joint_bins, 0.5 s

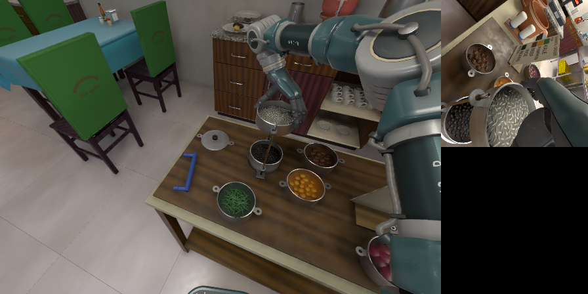R joints 113 8 -131 53 -59 111 -44, 595 -115 243, -21 16 -97, -35 -94 -8, 96, tips 17 -24 118, 22 112 120, 5 111 124, -12 106 122, -28 104 102. Torso joints 663. Base. Head 7 49. Camera 132 8 602, 65 8 -75, 12 -99 0

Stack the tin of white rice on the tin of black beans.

91 131 138 128 105 106 141 255 128 128 128 128 128 128 128 128 128 128 128 128 128 128 128 130 128 128 128 128 128
